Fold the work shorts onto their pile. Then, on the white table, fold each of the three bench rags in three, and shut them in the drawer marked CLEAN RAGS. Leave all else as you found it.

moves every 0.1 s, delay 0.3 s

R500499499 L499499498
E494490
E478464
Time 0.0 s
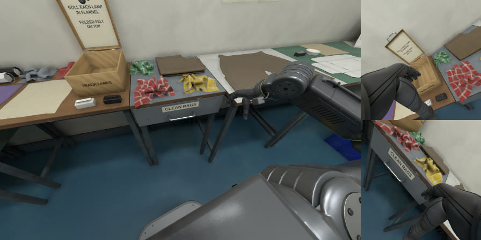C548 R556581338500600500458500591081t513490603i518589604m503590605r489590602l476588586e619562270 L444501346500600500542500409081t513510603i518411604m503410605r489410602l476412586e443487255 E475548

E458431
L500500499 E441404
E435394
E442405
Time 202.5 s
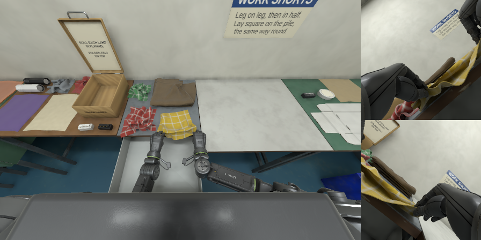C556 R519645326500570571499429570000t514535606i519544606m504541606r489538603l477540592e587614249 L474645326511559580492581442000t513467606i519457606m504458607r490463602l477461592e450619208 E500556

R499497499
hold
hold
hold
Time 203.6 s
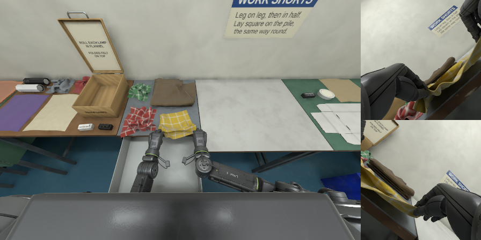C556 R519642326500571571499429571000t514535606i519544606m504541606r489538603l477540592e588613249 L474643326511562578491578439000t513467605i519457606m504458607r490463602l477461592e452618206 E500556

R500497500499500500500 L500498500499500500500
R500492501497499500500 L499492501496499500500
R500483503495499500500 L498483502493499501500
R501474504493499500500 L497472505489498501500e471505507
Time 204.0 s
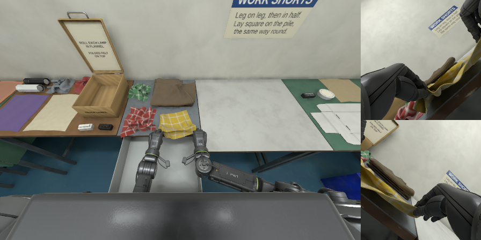C556 R519642326500571570499430571000t514535606i519544606m504541606r489538603l477540592e588614249 L474643326511562578491578439000t513467605i519457606m504458607r490463602l477461592e455618206 E500556

R501466505491499500500e505496504 L497464506486498502500e460508515
R501462506490498499500e503498502 L496460507485497502500e457510525
R500460506490498499500e499501501 L497459506485497502500e457510534
R501460506490498500500e495503503 L498459506485497501500e460510543
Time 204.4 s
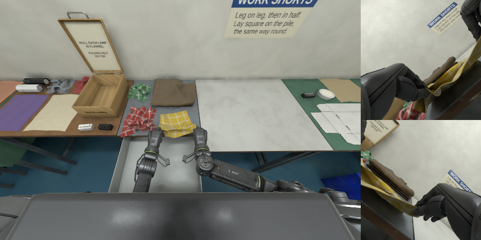C556 R519637327499575566499434575000t514535606i519544606m504541606r489538603l477540592e590612251 L474638327509569572491573432000t513467605i519457606m504458607r490463602l477461592e448619208 E500556

R501460506490498500500e490505504 L498460506486497501500e464508551
R501460506490498500500e484508505 L498460506486497501500e471506556
R500463506491498499500e480509506 L498463505487497501500e485504553
R500469505493499499500e480508507 L498469504489497501500e497503543
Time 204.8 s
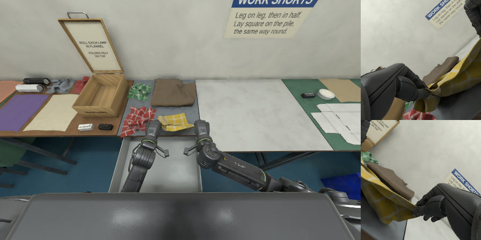C556 R520625328498582557497443582000t514535606i519544606m504541606r489538603l477540592e589613252 L473625329506580560493561421000t513467605i519457606m504458607r490463602l477461592e436622220 E500556

R501477503495499499500e484506507 L499478502492498501500e504502530
Le504501517
hold
R500498499
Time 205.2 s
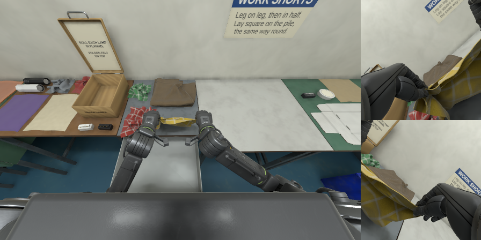C556 R520614330498587549495451587000t514536606i519544606m504541606r489538603l477540592e583615253 L472614330503587549495549413000t514467605i519458606m504458607r490463602l477461592e433623234 E500556

hold
hold
hold
R500498499 L500498499
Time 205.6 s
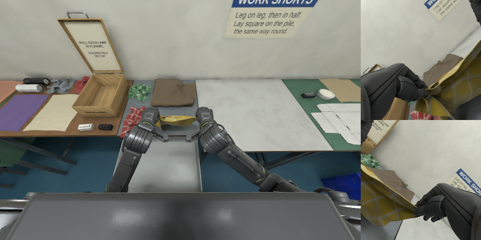C556 R520612330498588547495453588000t514536606i519544606m504541606r489538603l477540592e582616254 L472612330502588547495547412000t514466605i519458606m504458607r490463602l477461592e433623236 E500556

R500493499e500494501 L500493499e500494501
R500485499e500486501 L500485499e500486500
R500477499e499478501 L500477499e500478501
R500469499e498474502 L500469499e501474503
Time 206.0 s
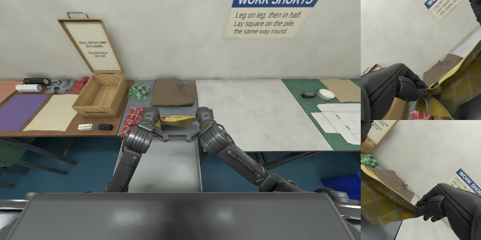C556 R520612330498588547495453588000t514536606i519544606m504541606r489538603l477540592e582615254 L472612330502588547495547412000t514466605i519458606m504458607r490463602l477461592e433623237 E500556

R500467499e498472503 L500467499e501472503
R499467499e498472503 L499467499e501472503
R499469499e499472502 L499469499e501472502
R499471499e500472501 L499471499e500472501
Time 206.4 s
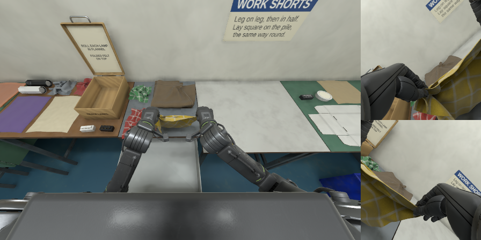C556 R520611330498588547495453588000t514536606i519544606m504541606r489538603l477540592e582614255 L472611330502588547495547412000t514466605i519458606m504458607r490463602l477461592e434622237 E500556

R500472499e500472500 L500472499e500472500
R500473499e500472499 L500472499e500472500
R500472499e500472499 L500472499e500472500
R500472499e500472500 L500472499e500472500
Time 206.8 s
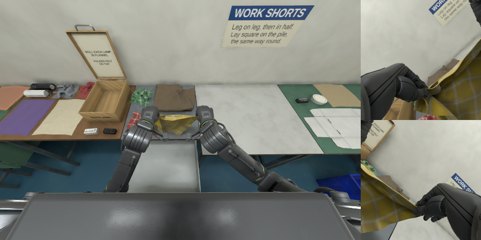C556 R520610330498588547495453588000t514536606i519544606m504541606r489538603l477540592e582614255 L472610330502588547495547412000t514466605i519458606m504458607r490463602l477461592e434622238 E500556

R500474499e501472499 L500474499e500472498
R500480499e502473497 L500480499e499473496
R500488499 L500488499e499482496
Le499490498
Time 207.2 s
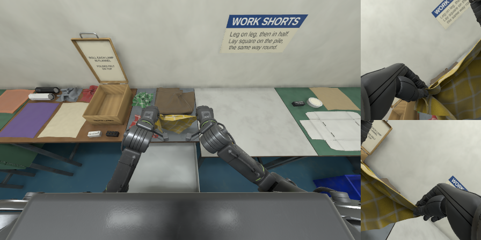C556 R520610331498588547495453588000t514536606i519544606m504541606r489538603l477540592e582614255 L472610330502588547495547412000t514466605i519458606m504458607r490463602l477461592e434622237 E500556

hold
hold
hold
hold
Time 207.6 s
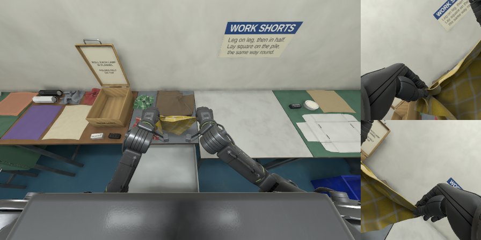C556 R520612331498588547495453588000t514536606i519544606m504541606r489538603l477540592e582615254 L472612331502588547495547412000t514466605i519458606m504458607r490463602l477461592e433623236 E500556

B500498500
B499493500
B498484500
B497475500
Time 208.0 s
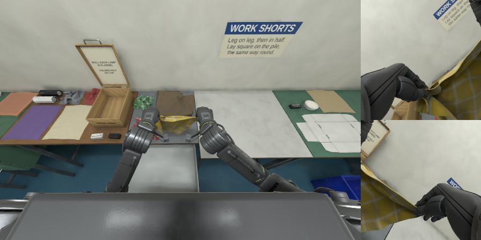C556 R520612331498588547495453588000t514536606i519544606m504541606r489538603l477540592e582615254 L472612330502588547495547412000t514466605i519458606m504458607r490463602l477461592e434623236 E500556

R505499498500500501500 B497467500
B496461501
B495454501
B494448501
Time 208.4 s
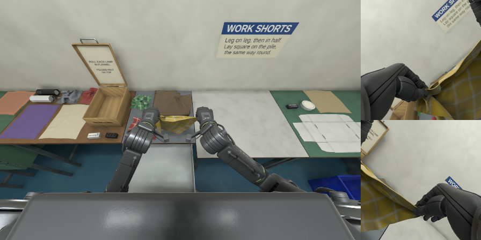C556 R521612330498588547495453588000t514536606i519544606m504541606r489538603l477540592e584615254 L473612330503588547495547412000t514466605i519458606m504458607r490463602l477461592e435623236 E500556

B493443500
B493439500
B493436500
B493434501
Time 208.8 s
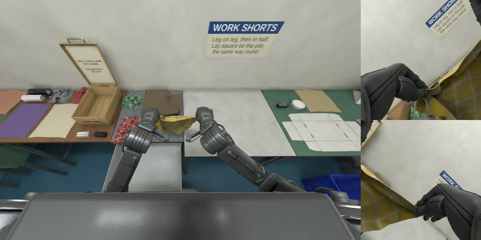C556 R520612330498588547495453588000t514536606i519544606m504541606r489538603l477540592e583615254 L472612330503588547495547412000t514466605i519458606m504458607r490463602l477461592e434623236 E500556

B493433501
B493433501
B492434501
B492436501
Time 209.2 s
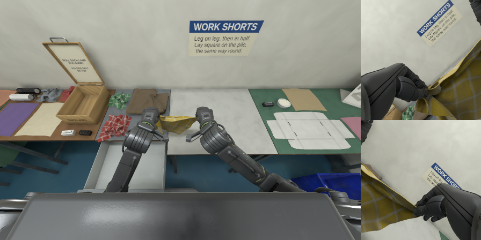C556 R520612330497588547495453588000t514536606i519544606m504541606r489538603l477540592e582615254 L472612331502588547495547412000t514466605i519458606m504458607r490463602l477461592e433623236 E500556

B493440500
B494445500
B495450500
B495456501
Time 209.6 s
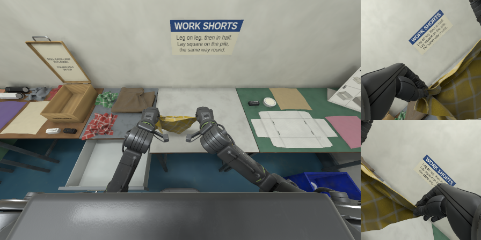C556 R520612331497588547495453588000t514536606i519544606m504541606r489538603l477540592e582615254 L472612331502588547495547412000t514466605i519458606m504458607r490463602l477461592e433623236 E500556

B496462501
B497470500
B498478500
B498486500
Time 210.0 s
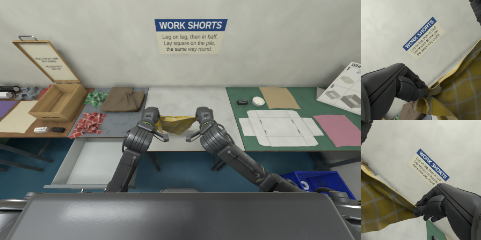C556 R520612331497588547495453588000t514536606i519544606m504541606r489538603l477540592e581615254 L472612331502588547495547412000t514466605i519458606m504458607r490463602l477461592e432623236 E500556

hold
hold
hold
hold
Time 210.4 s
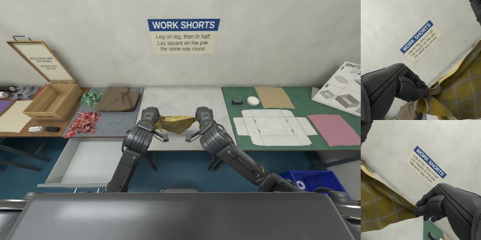C556 R520612331497588547495453588000t514536606i519544606m504541606r489538603l477540592e581616254 L472612331502588547495547412000t514466605i519458606m504458607r490463602l477461592e432623236 E500556

hold
hold
hold
hold
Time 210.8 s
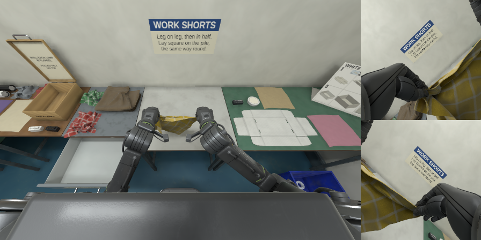C556 R520612330497588547495453588000t514536606i519544606m504541606r489538603l477540592e583615254 L472612331502588547495547412000t514466605i519458606m504458607r490463602l477461592e434623236 E500556

hold
hold
hold
hold
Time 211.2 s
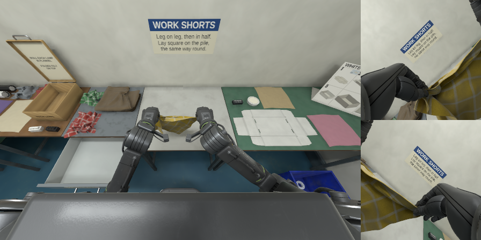C556 R520612330497588547495453588000t514536606i519544606m504541606r489538603l477540592e582615254 L472612330502588547495547412000t514466605i519458606m504458607r490463602l477461592e433623236 E500556

hold
hold
hold
hold
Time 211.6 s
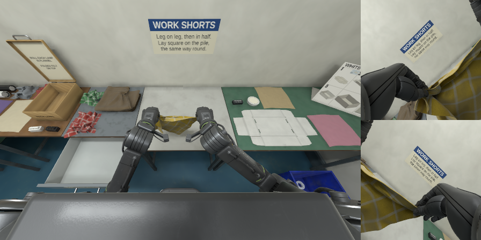C556 R520612330497588547495453588000t514536606i519544606m504541606r489538603l477540592e582615254 L472612330502588547495547412000t514466605i519458606m504458607r490463602l477461592e433623236 E500556

hold
hold
hold
hold
hold
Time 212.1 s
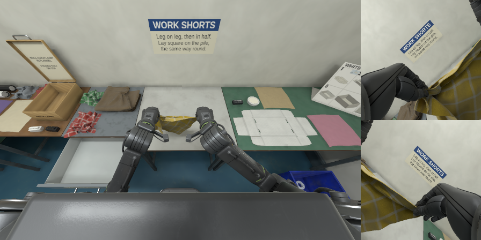C556 R520612330497588547495453588000t514536606i519544606m504541606r489538603l477540592e582615254 L472612331502588547495547412000t514466605i519458606m504458607r490463602l477461592e433623236 E500556

Lm499497500r500497500l499498500
Lm500497500
Lm500497500l499498500
Lm500497500r500497500l499497500
Lt501483493m500497500r500497500
Lm500497500l499496501
Lm500497500r501497500l498495501
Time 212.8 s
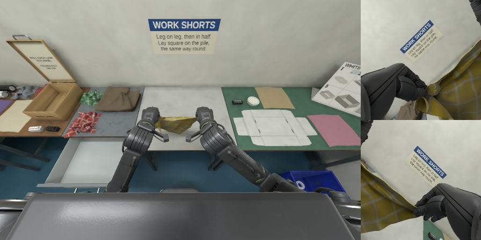C556 R520612330497588547495453588000t514536606i519544606m504541606r489538603l477540592e582615254 L472612330502588547495547412000t513464605i519457606m504454607r490460602l476458592e433623236 E500556

Lm500497500r501497500
Lm500497500r500497500l499496501
Lm500497500r500497500l499495501
Lm500497500r500497500
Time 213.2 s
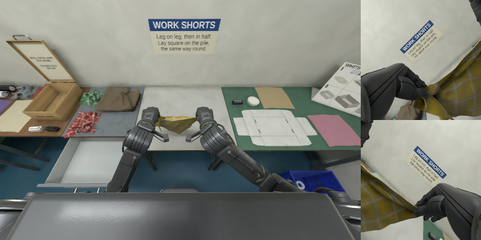C556 R520612330497588547495453588000t514536606i519544606m504541606r489538603l477540592e582615254 L472612331502588547495547412000t511462604i519457606m504449608r491456601l474453593e433623236 E500556

Lm500497499r500497500l500497500
Lm500497499r500497500l500497500
Lm500497500r500497500l500497500
Lm500497499r500497500l500496500
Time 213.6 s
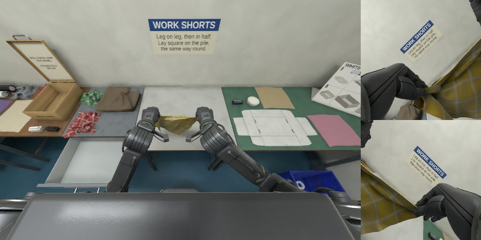C556 R520612330497588547495453588000t514536606i519544606m504541606r489538603l477540592e582615254 L472612330502588547495547412000t510460603i519457606m504445608r491452601l474448594e433623236 E500556

Lm500497499r500496500l500496500
Lm500497499r499496500l500496500
Lm500497499r499496500l500496500
Lm500497499r499495501l501496500
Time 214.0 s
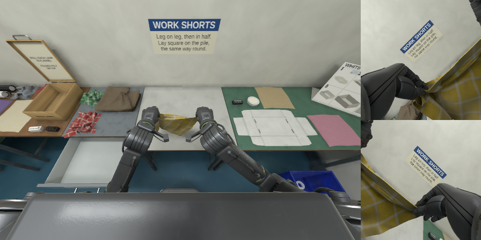C556 R520612330497588547495453588000t514536606i519544606m504541606r489538603l477540592e582615254 L472612330502588547495547412000t509458602i519458605m504442606r491448602l474444594e433623236 E500556

Lm500497499r500495501l501496499
Lm500496500r500495501l501497499
Lr500496500l501496499
Lr500496500l501495499
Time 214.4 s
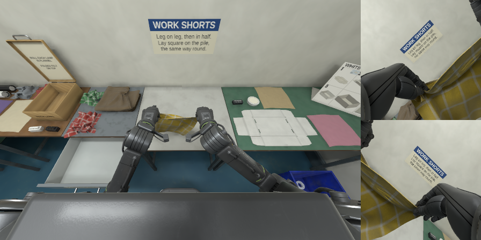C556 R520612330497588547495453588000t514536606i519544606m504541606r489538603l477540592e582615254 L472612330502588547495547412000t508456602i519459605m503438605r490443602l475439593e433623236 E500556

Lr500496500l501494499
Lr500496500l501495499
Lr500496500
Lr500496500
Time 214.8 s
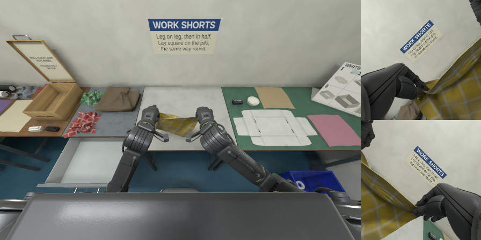C556 R520612330497588547495453588000t514536606i519544606m504541606r489538603l477540592e582615254 L472612330502588547495547412000t508455601i519460605m503435605r490438602l476434592e433623236 E500556

hold
hold
hold
hold
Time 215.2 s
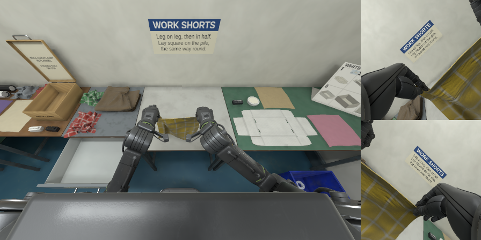C556 R520612330497588547495453588000t514536606i519544606m504541606r489538603l477540592e582615254 L472612330502588547495547412000t508455601i519460605m503435605r490433602l477431592e433623236 E500556

hold
hold
hold
hold
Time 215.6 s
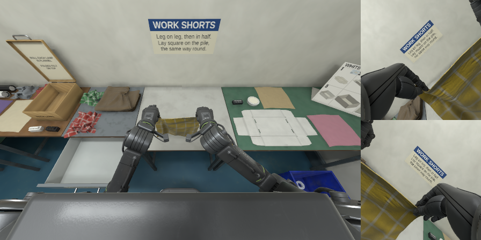C556 R520612330497588547495453588000t514536606i519544606m504541606r489538603l477540592e582615254 L472612330502588547495547412000t508455601i519460605m503435605r490433602l477431592e433623236 E500556

hold
hold
hold
hold
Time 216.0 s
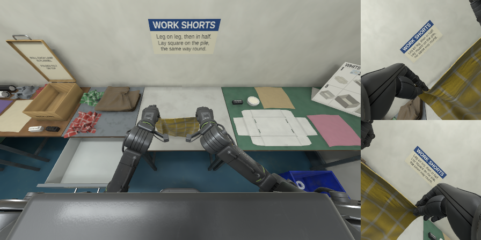C556 R520612330497588547495453588000t514536606i519544606m504541606r489538603l477540592e582615254 L472612330502588547495547412000t508455601i519460605m503435605r490433602l477431592e433623236 E500556

hold
hold
hold
hold
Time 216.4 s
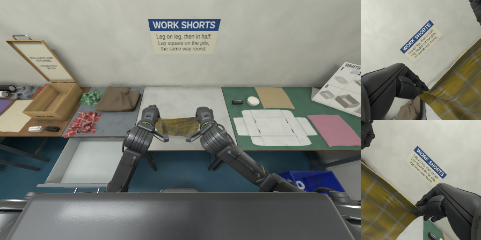C556 R520612330497588547495453588000t514536606i519544606m504541606r489538603l477540592e582615254 L472612330502588547495547412000t508455601i519460605m503435605r490433602l477431592e433623236 E500556

hold
hold
hold
hold
